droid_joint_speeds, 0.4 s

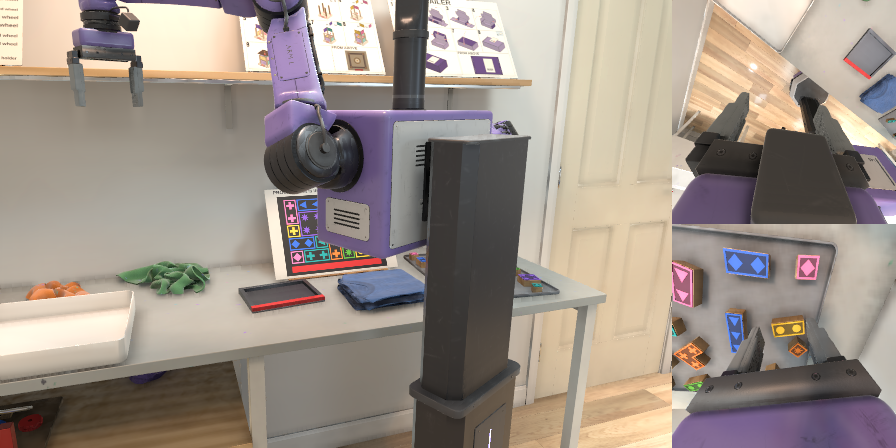R joints 108 82 37 71 88 68 -110, 400 -639 60, 0 1 -100, 96 -27 0, 60. L joints 159 -16 -48 83 63 -114 -6, 443 408 539, 0 0 -100, 0 -100 0, 94. Torso joints 830. Base. Camera -539 753 526, 70 -67 -23, -69 -72 0

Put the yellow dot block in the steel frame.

[-0.11, -0.02, 0.08, -0.06, 0.04, -0.01, 0.02, 0.36, 0.00, 0.00, 0.00, -0.01, 0.00, -0.01, 0.01, 0.00, -0.002, 0.000, 0.000, 0.000]
